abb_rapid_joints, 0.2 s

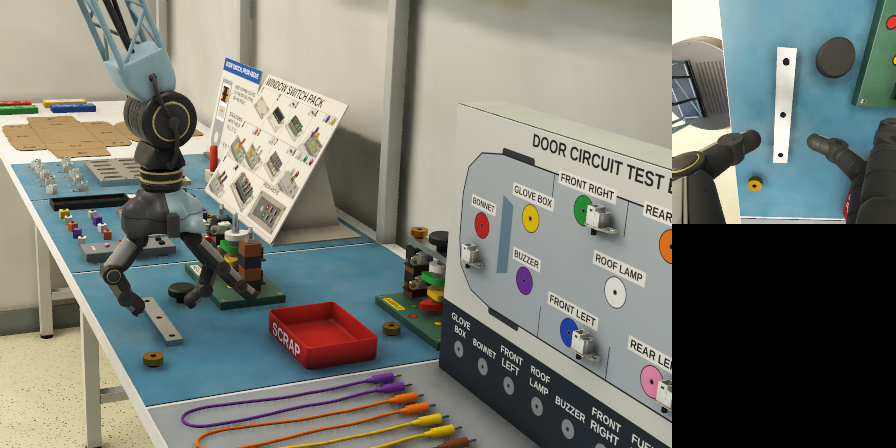R joints 6 18 3 139 -3 22 7, 479 -26 42, 1 0 -100, 99 -13 1, 58, tips 0 -42 165, 30 122 159, 0 40 168, -30 122 159. Torso joints 449. Base. Camera -37 -1268 564, 52 80 -28, 84 -54 4
MoveAbsJ [6.4,18.5,3.2,138.8,-2.8,22.0,6.7], vmax, fine, tool0;
g_MoveTo 58.1;
Set_thumb [0.0,-41.5,165.3];
Set_index [30.3,122.0,159.4];
Set_middle [0.0,39.9,167.8];
Set_ring [-30.3,122.3,159.2];
Set_torso [449.1];
Set_base [0.0,0.0,0.0];

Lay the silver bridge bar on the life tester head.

MoveAbsJ [6.2,19.0,2.9,139.1,-3.1,21.1,6.9], vmax, fine, tool0;
g_MoveTo 58.3;
Set_thumb [0.0,-41.5,165.6];
Set_index [30.3,125.0,156.6];
Set_middle [0.0,39.8,167.8];
Set_ring [-30.3,125.7,155.9];
Set_base [0.1,0.0,0.0];
